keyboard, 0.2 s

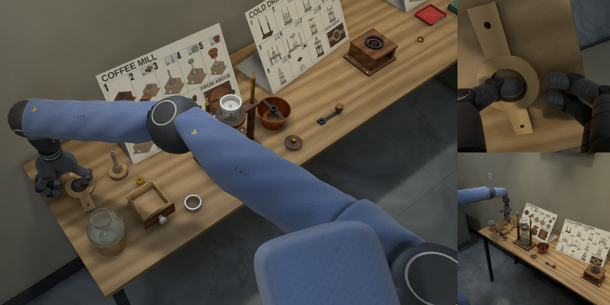R -485 1276 804, 0 100 0, -97 0 -22, 30, tips 0 -27 159, 15 26 160, -15 25 160. Base. Camera 2059, 0 81 59, 100 0 0

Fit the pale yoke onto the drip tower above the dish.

> x5 thumb 0 4 0 index 0 -4 0 middle 0 -5 0
